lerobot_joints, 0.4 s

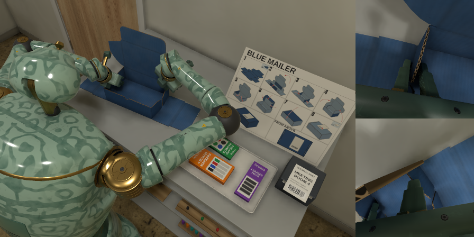R joints 119 36 -95 103 -113 82 -117, 595 -96 865, 25 26 -93, -27 -91 -33, 0. L joints 104 39 -93 124 80 -104 123, 567 135 805, 58 1 -82, 4 -100 1, 17. Torso joints 143. Base. Camera -92 -504 1701, 54 28 -80, 48 -88 2
{"right_j1.pos": 118.8, "right_j2.pos": 36.3, "right_j3.pos": -95.1, "right_j4.pos": 103.1, "right_j5.pos": -113.1, "right_j6.pos": 81.8, "right_j7.pos": -117.3, "right_grip.pos": 0, "left_j1.pos": 103.6, "left_j2.pos": 39.3, "left_j3.pos": -92.7, "left_j4.pos": 124.5, "left_j5.pos": 80.1, "left_j6.pos": -103.6, "left_j7.pos": 122.6, "left_grip.pos": 16, "t1.pos": 143.3, "forward.pos": 0.0, "left.pos": 0.0, "turn_left.pos": 0.0}

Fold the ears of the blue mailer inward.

{"right_j1.pos": 119.2, "right_j2.pos": 37.2, "right_j3.pos": -94.5, "right_j4.pos": 103.1, "right_j5.pos": -111.5, "right_j6.pos": 82.7, "right_j7.pos": -117.6, "right_grip.pos": 0, "left_j1.pos": 103.0, "left_j2.pos": 39.2, "left_j3.pos": -93.2, "left_j4.pos": 124.8, "left_j5.pos": 78.5, "left_j6.pos": -103.7, "left_j7.pos": 123.1, "left_grip.pos": 0, "t1.pos": 142.5, "forward.pos": 0.0, "left.pos": 0.0, "turn_left.pos": 0.0}
